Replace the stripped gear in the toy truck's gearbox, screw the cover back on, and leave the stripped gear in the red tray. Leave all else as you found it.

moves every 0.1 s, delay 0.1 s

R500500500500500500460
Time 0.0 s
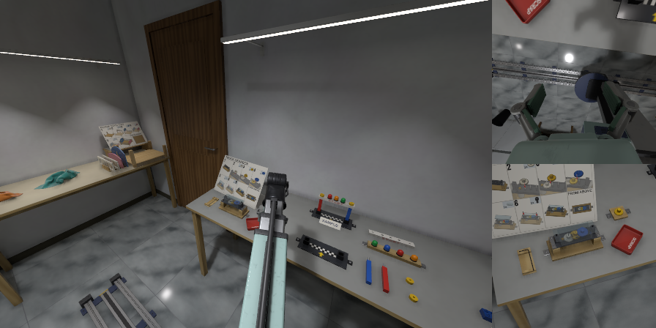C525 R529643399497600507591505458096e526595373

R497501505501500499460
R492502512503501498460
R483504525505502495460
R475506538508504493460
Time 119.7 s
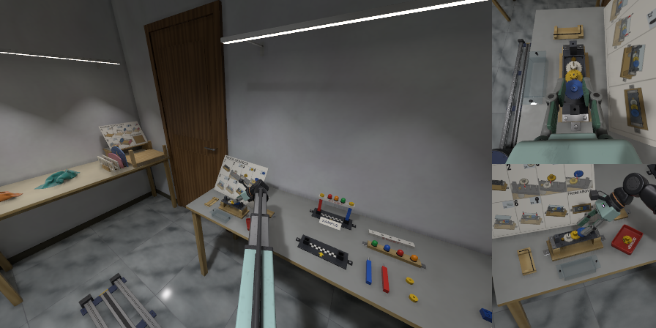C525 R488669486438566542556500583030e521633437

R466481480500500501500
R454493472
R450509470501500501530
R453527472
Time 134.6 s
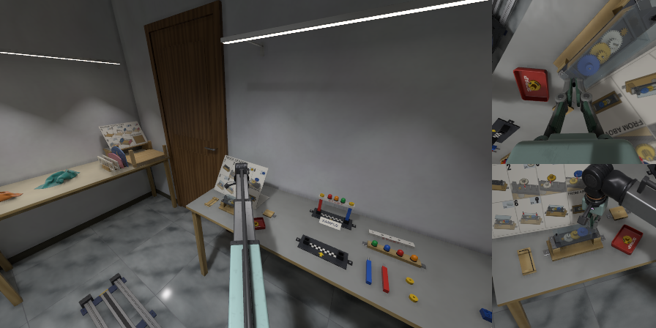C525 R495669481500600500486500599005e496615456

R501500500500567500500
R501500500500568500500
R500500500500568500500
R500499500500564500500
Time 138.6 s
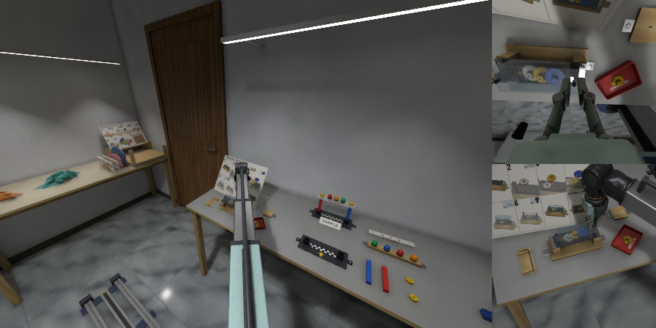C525 R495669481500600500592500461013e496615457

R500500500500516500500
R500500500500544500500
R500500500500561500500
R500500500500566500500
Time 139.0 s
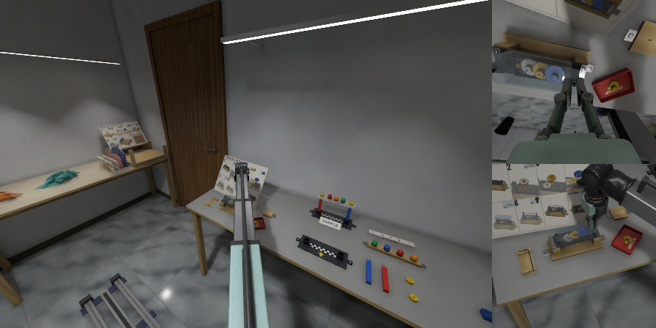C525 R495669481500600500590500457006e496615456

R500500500500567500500
R500500500500568500500
R500500500500568500500
R500500500500567500500
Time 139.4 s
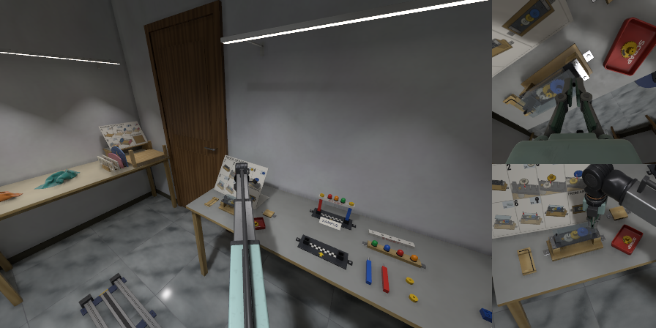C525 R495669481500600500531500405005e496615456

R500500500500567500500
R500500500500567500500
R500500500500568500500
R500500500500568500500
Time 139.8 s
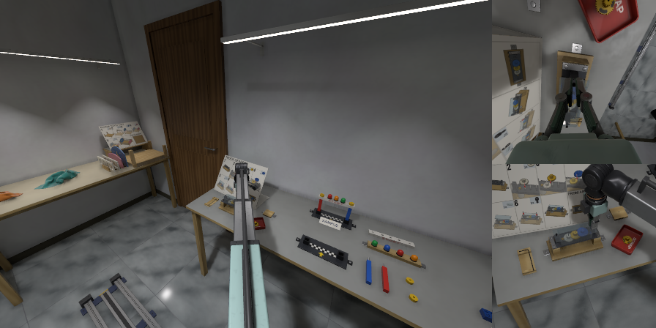C525 R495669481500600500451500413005e496615456

R500500500500568500500
R500499500500567500500
R500499500500567500500
R500499501500567500500
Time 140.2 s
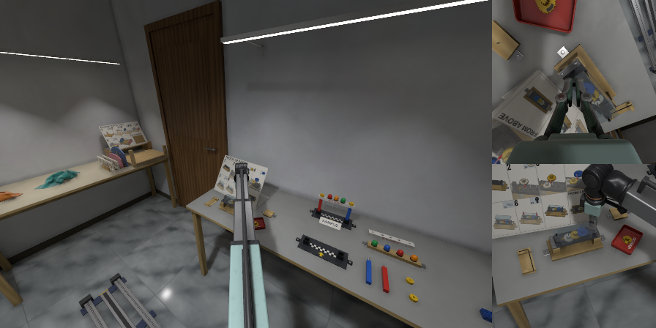C525 R495669481500600500403500478005e496615456

R500499500500568500500
R500499500500568500500
R500499500501568500500
R500499500501567500500
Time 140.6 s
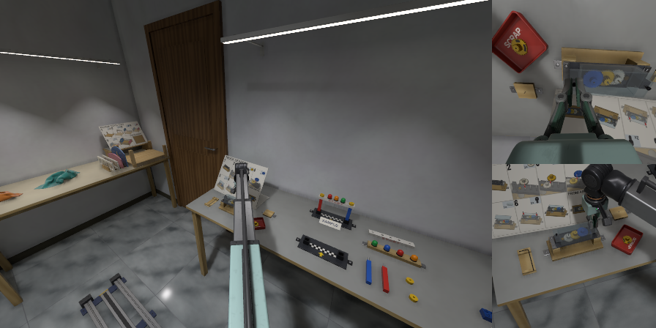C525 R495669481500600499418501557005e496615457

R500499500501567500500
R500499500500567500500
R501499500500568500500
R501499500500568500500
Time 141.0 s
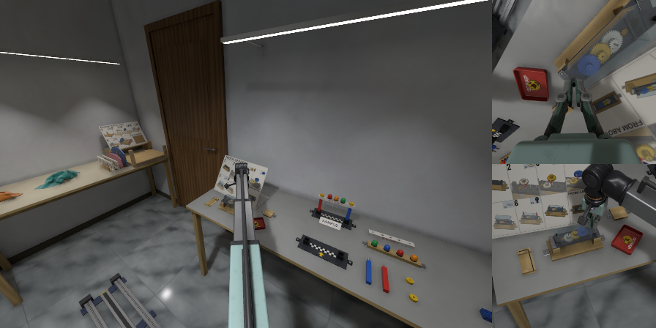C525 R495669481500600500496500600005e496615456

R501499500500568500500
R500499500500568500500
R500499500500568500500
R500499500500564500500
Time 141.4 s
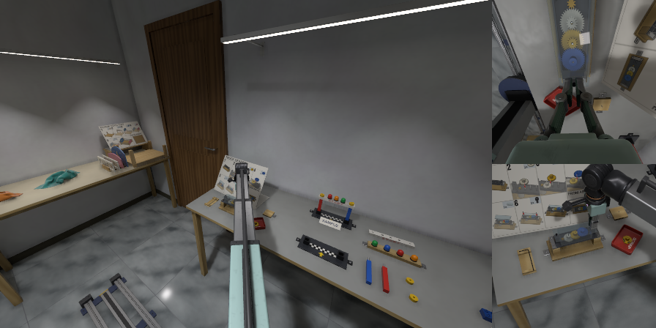C525 R495669481500600500571500570005e496615456

R500499500500544500500
R500499500500522500500
hold
hold
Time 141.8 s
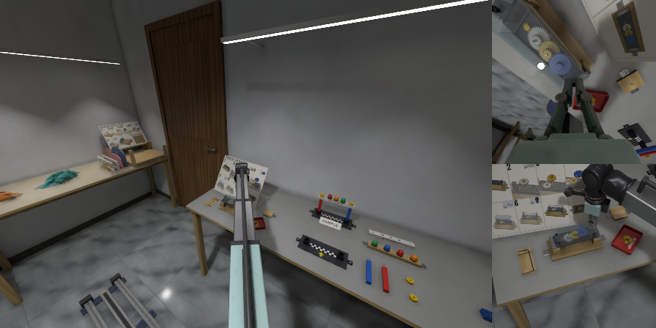C525 R495669481500600500596500528005e496615456

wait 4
R500498500
hold
hold
R500498500500477500510
R500498500500454500507
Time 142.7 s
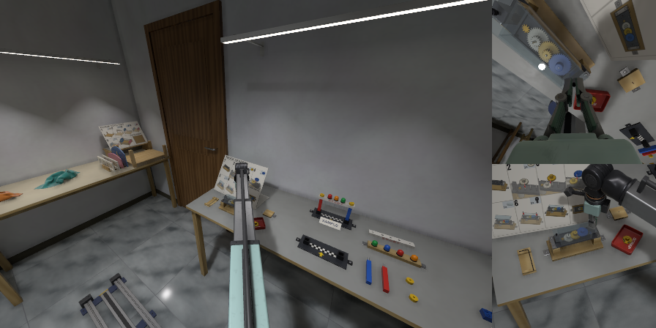C525 R495669481500600500596500529005e496615456

R500498500500438500500
R500500500500434500500
R500501500500433500500
R500501499500433500500
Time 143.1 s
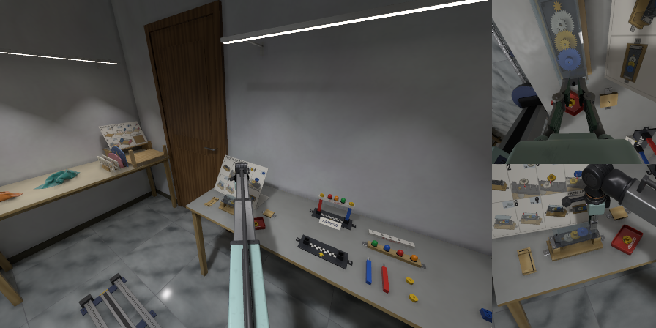C525 R495668481500600500552500585013e496614457

R500501500500433500500
R500500500500432500500
R500500500500432500500
R500500500500432500500
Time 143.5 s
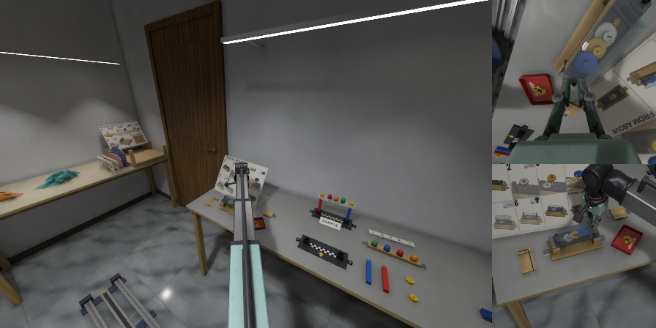C525 R495668481500600500483500598013e496615457

R500500500500433500500
R500500500500433500500
R500500500500433500500
R500500500500432500500
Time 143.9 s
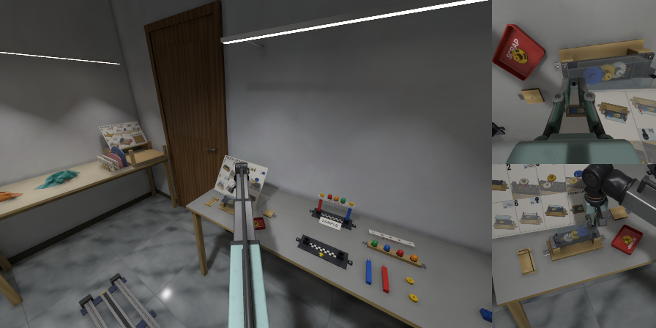C525 R495668481500600500416500554013e496614456

R500500500500432500500
R500500500500432500500
R500500500500433500500
R500500500500433500500
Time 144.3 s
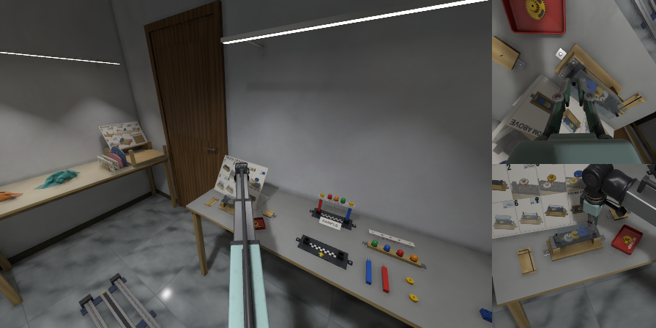C525 R495668481500600500407500464013e496614456

R500500500500433500500
R500500500500432500500
R500500500500432500500
R500500500500432500500
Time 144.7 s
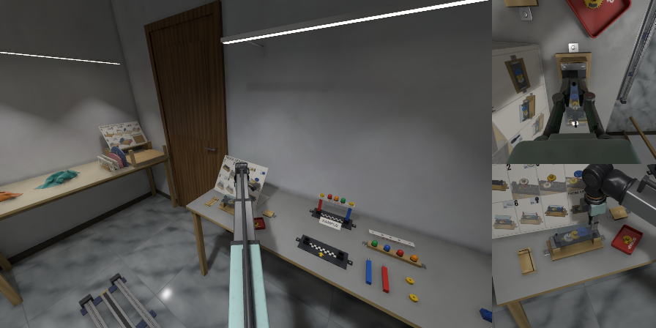C525 R495668481500600500463500407013e496614457

R500500500500433500500
R500500500500433500500
R500500500501433500500
R500500500501432500500
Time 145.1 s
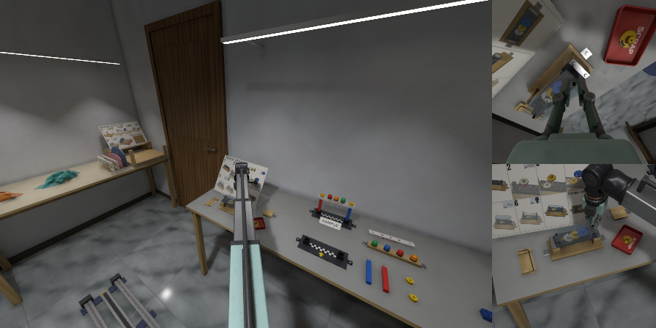C525 R495668481500600500534500406013e496614457

R500500500500432500500
R500500500500436500500
R500500500500456500500
R500500500500482500487
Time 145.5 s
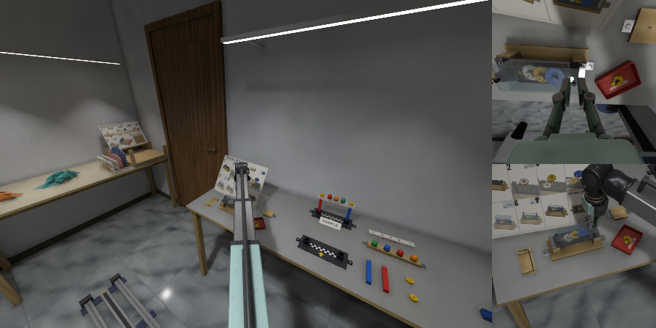C525 R495668481500600500592500461013e496614457

R500500500500516500500
R500500500500544500500
R500500500500561500500
R500500500500566500500
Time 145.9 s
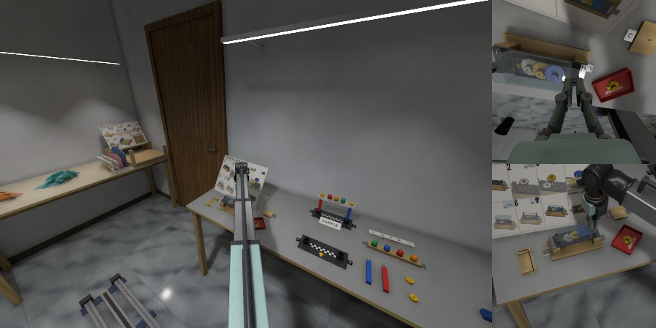C525 R495668481500600500590500457006e496615456

R500500500500567500500
R500500500500567500500
R500500500500568500500
R500500500500568500500
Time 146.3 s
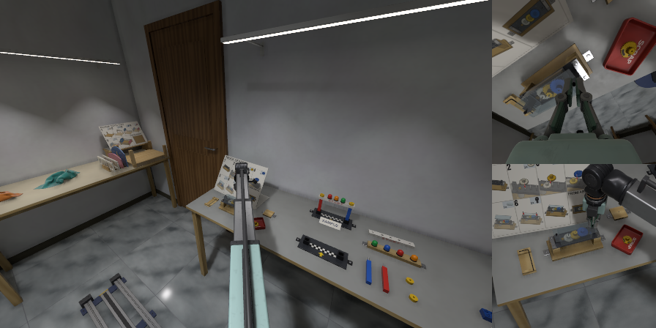C525 R495669481500600500531500405005e496615456

R500500500500568500500
R500500500500567500500
R500500500500567500500
R500500500500567500500
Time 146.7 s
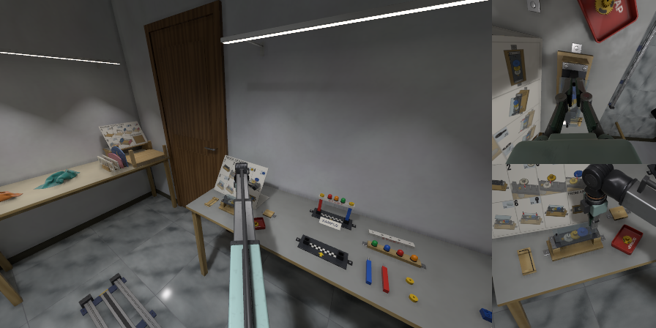C525 R495669481500600500450500413005e496615456

R500500500500568500500
R500500500500568500500
R500500500500568500500
R500499500500567500500
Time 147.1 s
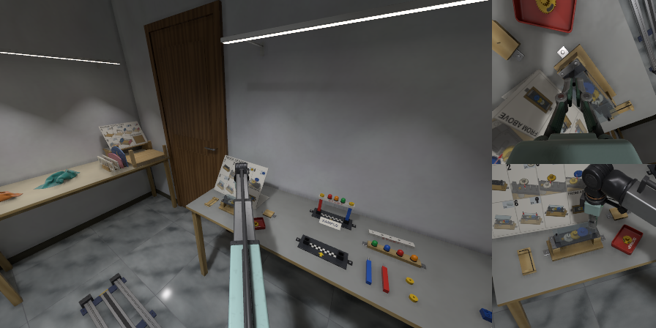C525 R495669481500600500402500478005e496615456

R500499500500567500500
R500499500500567500500
R500499500500568500500
R500499500501568500500
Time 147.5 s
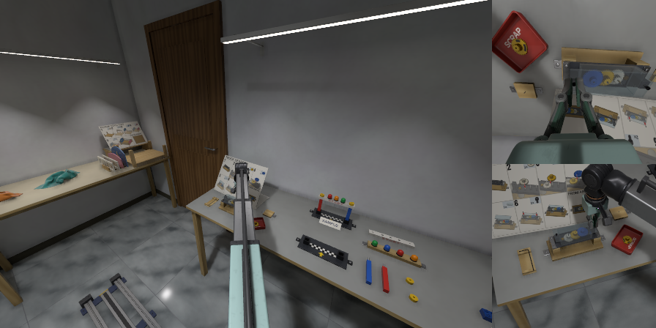C525 R495669481500600500418500557005e496615456

R500499500501568500500
R500499500500567500500
R500499500500567500500
R500499500500567500500
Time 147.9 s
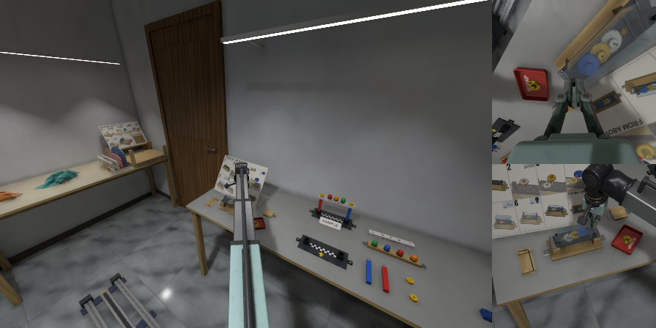C525 R495669481500600500486500599005e496615456

R500499500500568500500
R500499500500568500500
R500499500500568500500
R500499500500563500500
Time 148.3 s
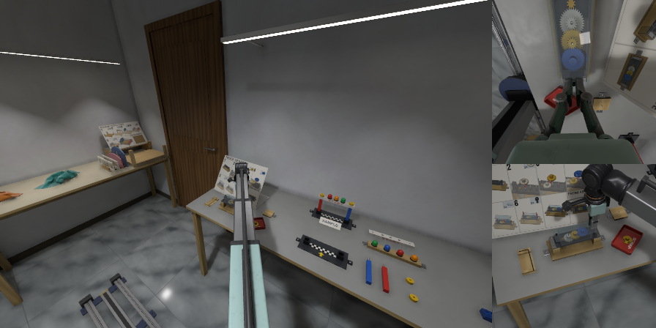C525 R495669481500600500564500577005e496615457

R500499500500544500500
R500499500500522500500
hold
hold
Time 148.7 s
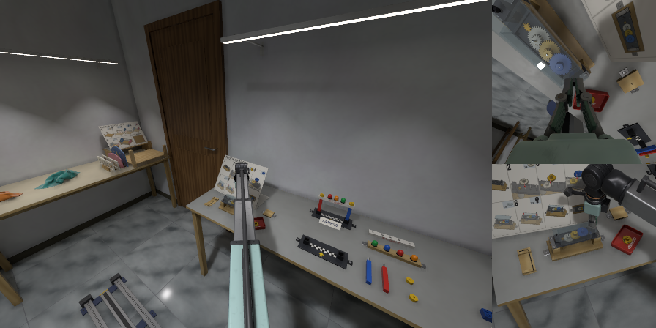C525 R495669481500600500596500529005e496615457

hold
R500499500500477500510
R500499500500454500507
R500499500500438500500
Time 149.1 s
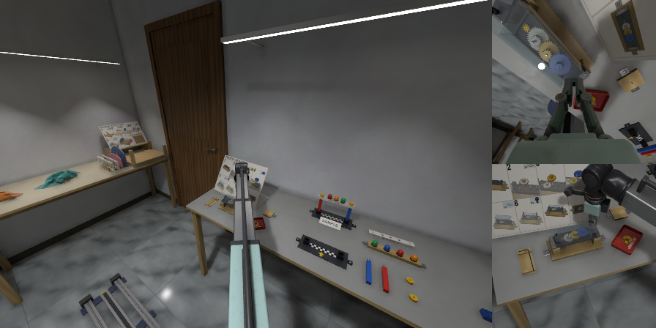C525 R495669481500600500594500534005e496615457

R500501500500434500500
R500501500500433500500
R500500500500432500500
R500500500500432500500
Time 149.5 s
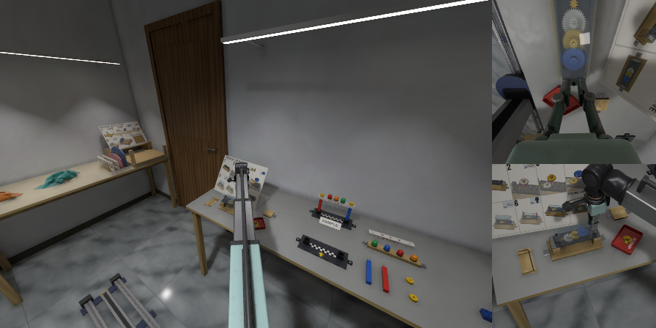C525 R495668481500600500534500594013e496614457

R500500500500432500500
R500500500500433500500
R500500500500433500500
R500500500500433500500
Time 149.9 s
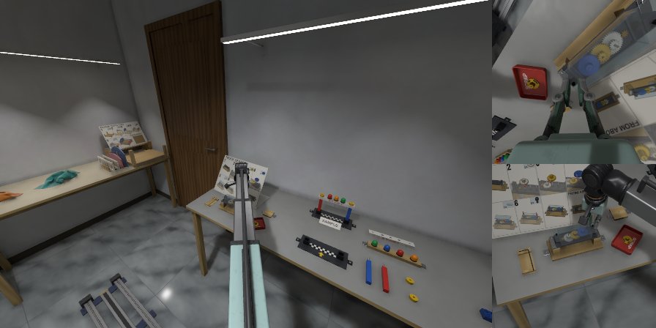C525 R495668481500600500462500593013e496614456

R500500500500432500500
R500500500500432500500
R500500499500432500500
R500500500500433500500
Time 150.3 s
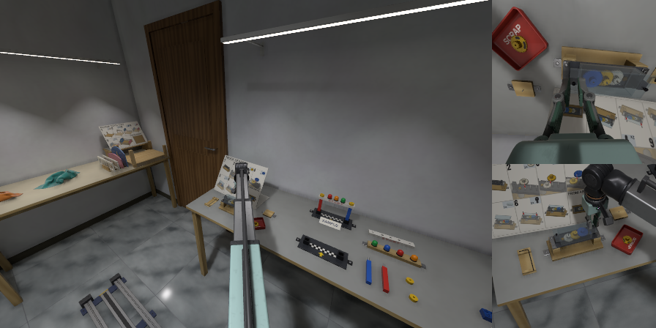C525 R495668481500600500403500525013e496614456

R500500500500433500500
R500500500500433499500
R500500500500432499500
R500500500500432500500
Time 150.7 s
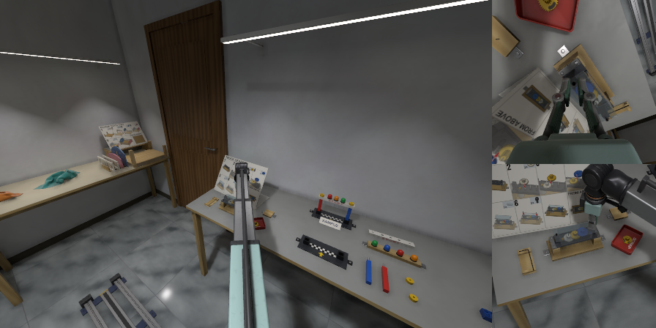C525 R495668481500600500411500455013e496614456

R500500500500433500500
R500500500500433500500
R500500500500433500500
R500500500500432500500
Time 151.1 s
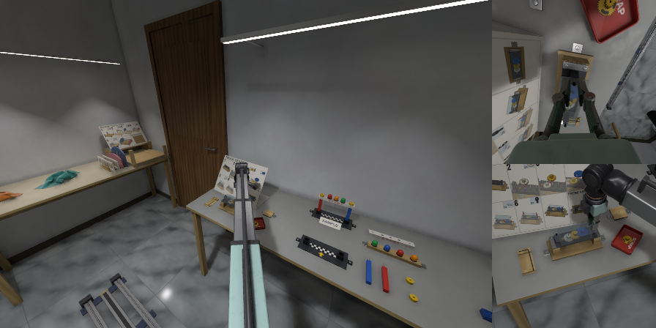C525 R495668481500600500473500404013e496614456

R500500500500432500500
R500500500500432500500
R500500500500433500500
R500500500500433500500
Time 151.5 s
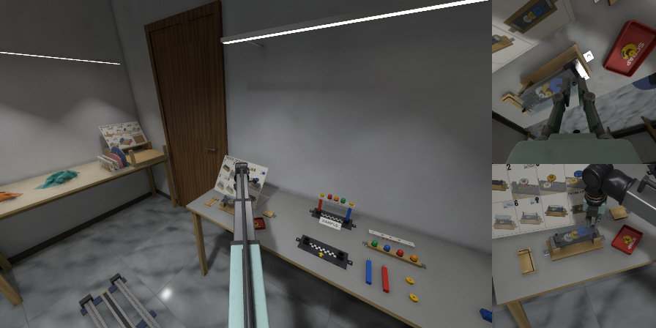C525 R495668481500600500553500415013e496614456

R500500500500437500500
R500500500500455500500
R500500500500481500487
R500500500500516500500
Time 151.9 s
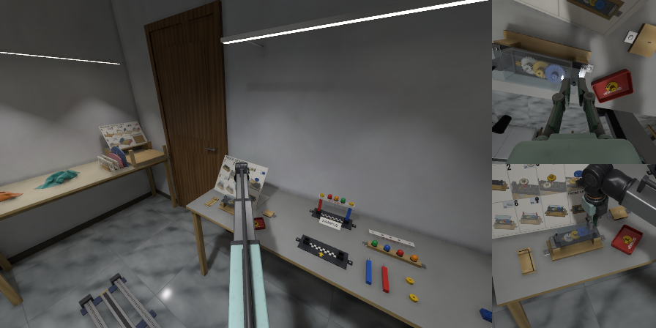C525 R495668481500600500597500474013e496614457

R500500500500544500500
R500500500500561500500
R500500500500566500500
R500500500500567500500
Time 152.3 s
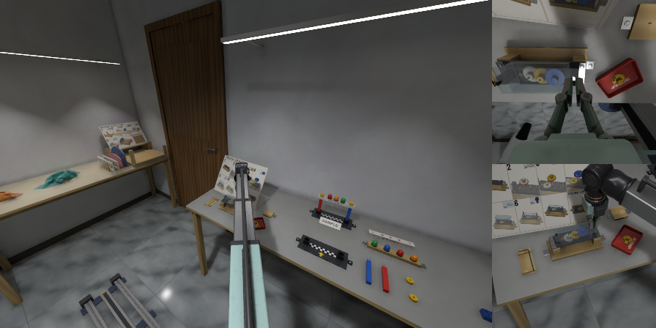C525 R495668481500600500580500440005e496614457

R500500500500568500500
R500500500500568500500
R500500500500568499500
R500500500500567500500
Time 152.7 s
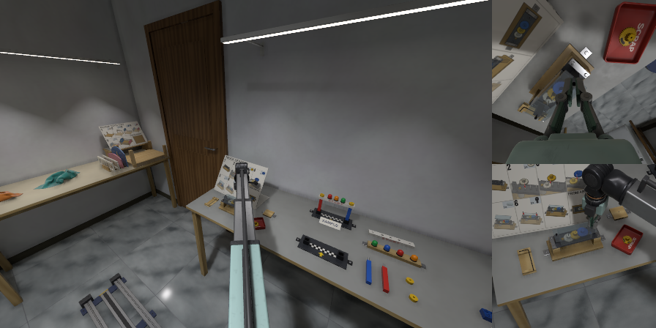C525 R495668481500600500510500401005e496614456

R500500500500567500500
R500500500500567500500
R500500500500568500500
R500500500500568500500
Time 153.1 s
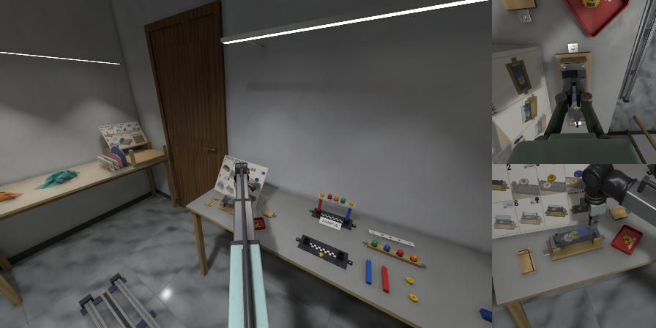C525 R495668481500600500434500425005e496615456

R500500500500567500500
R500500500500567500500
R500500500500567500500
R500500500500568500500
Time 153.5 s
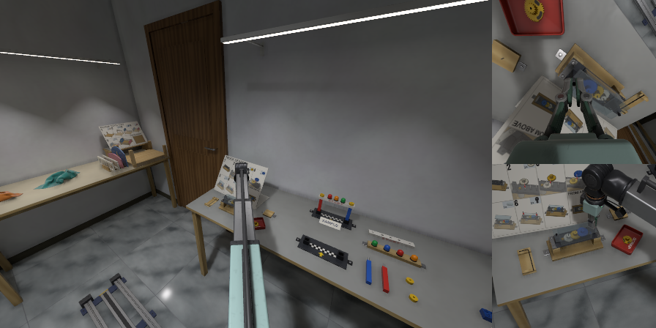C525 R495669481500600500400500498005e496615456

R500500500500568500500
R500500500500568500500
R500500500500567500500
R500500500500567500500
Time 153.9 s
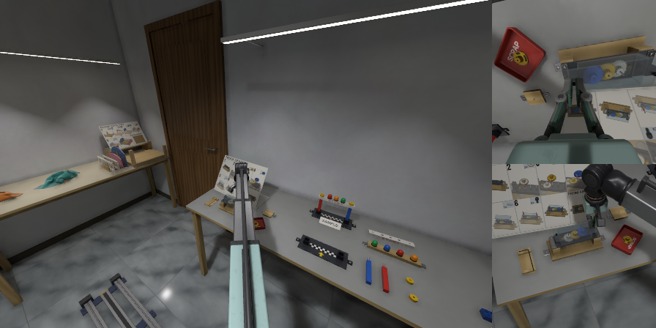C525 R495669481500600500431500573005e496615457

R500500500501567500500
R500499500501568500500
R500499500501568500500
R500499500500568500500
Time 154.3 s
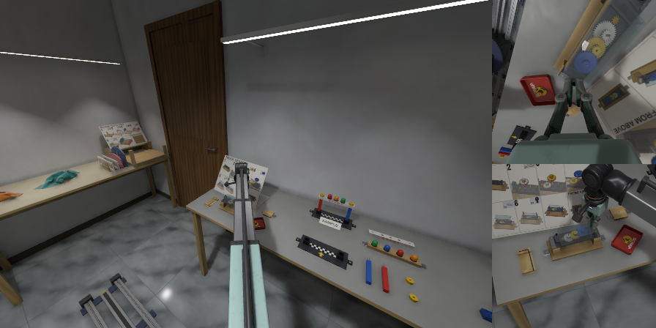C525 R495669481500600500517500599005e496615456

R500499500500567500500
R500499500500567500500
R500499500500564500500
R500499500500545500500
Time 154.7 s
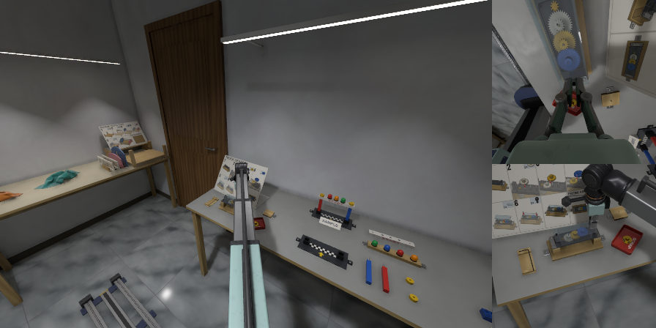C525 R495669481500600500578500562005e496615456

hold
hold
hold
hold
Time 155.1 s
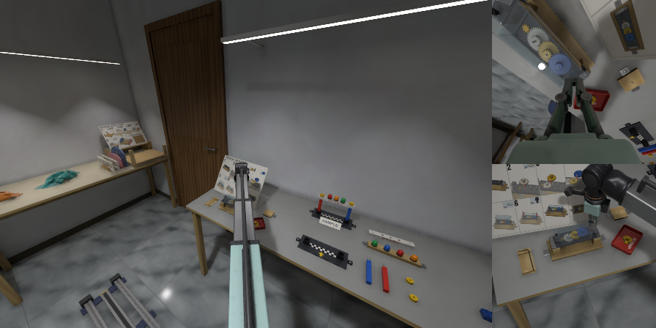C525 R495669481500600500596500528005e496615456

R500499500500477500510
R500499500500454500507
R500499500500438500500
R500501500500434500500
